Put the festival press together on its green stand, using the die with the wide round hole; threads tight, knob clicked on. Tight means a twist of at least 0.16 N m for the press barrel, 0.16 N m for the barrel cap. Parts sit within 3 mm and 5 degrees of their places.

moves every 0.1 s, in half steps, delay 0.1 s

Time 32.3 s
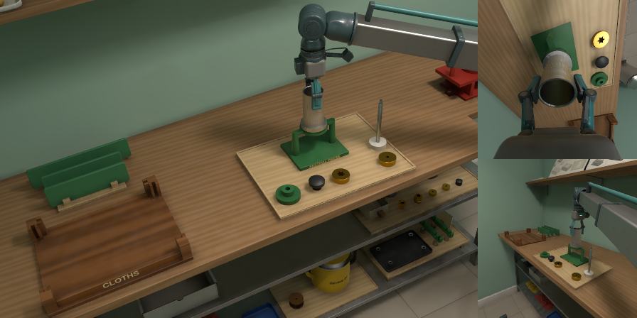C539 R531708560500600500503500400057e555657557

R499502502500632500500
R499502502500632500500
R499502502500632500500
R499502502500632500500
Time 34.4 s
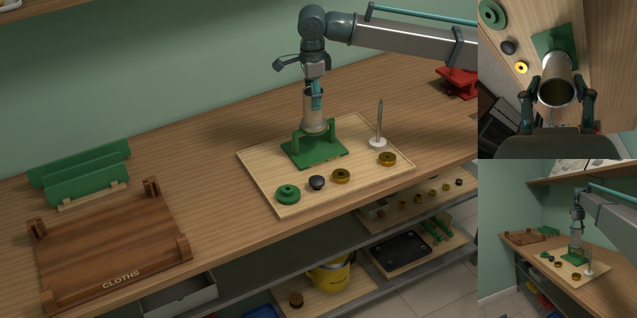C539 R530708560500600500486500599062e555657557

R500500500500492500500
R500500500500454500500
R500500500500412500500
R500500500500382500500
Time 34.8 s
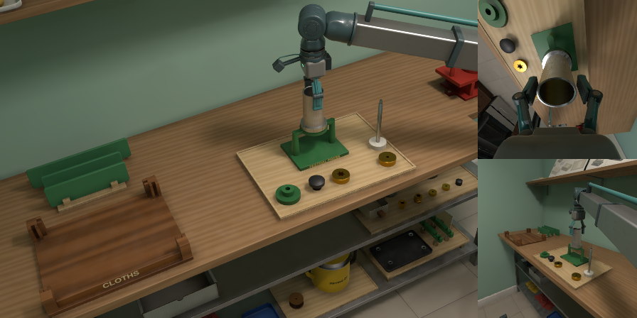C539 R530708560500600500478500598069e555657557

R500500500500372500500
R500500500500368500500
R500500500500368500500
R500500500500368500500
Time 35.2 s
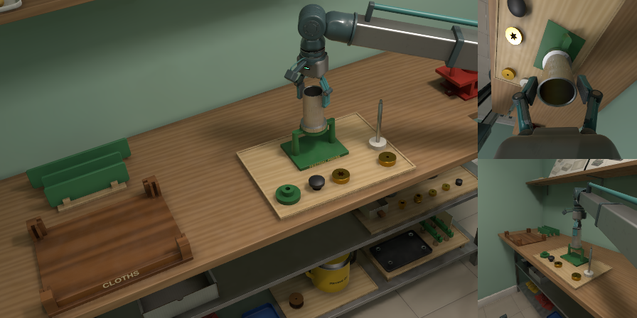C539 R530708560500600500417500556069e555657557

R500500500500368500500
R500500500500368500500
R500500500500368500500
R500500500500368500500
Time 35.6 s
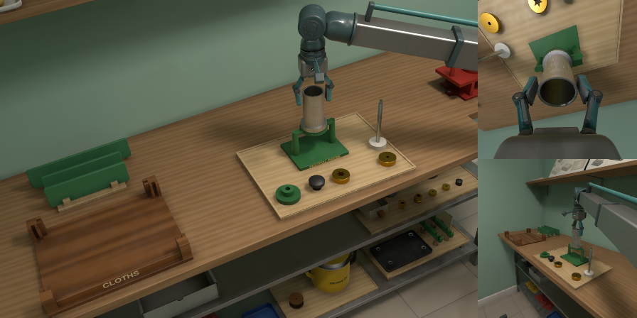C539 R530708560500600500402500479069e555657557

R500500500500368500500
R500500500500368500500
R500500500500368500500
R500500500500368500500
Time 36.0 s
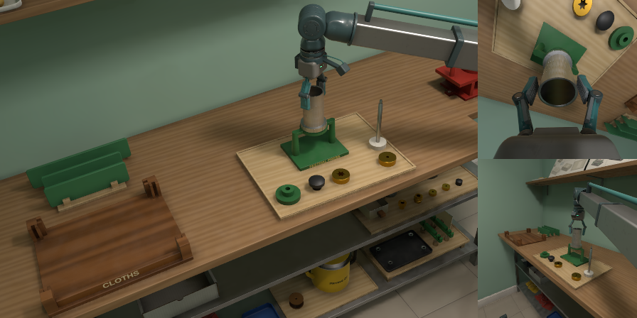C539 R530708560500600500448500414069e555657557

R500500500500368500500
R500500500500368500500
R500500500500368500500
R500500500500368500500
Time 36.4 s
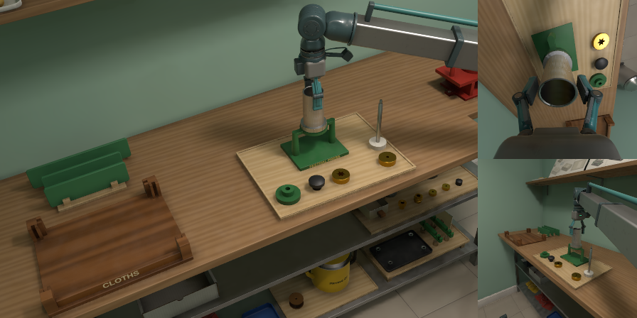C539 R530708560500600500527500404069e555657557

R500500500500368500500
R500500500500368500500
R500500500500376500500
R500500500500414500500
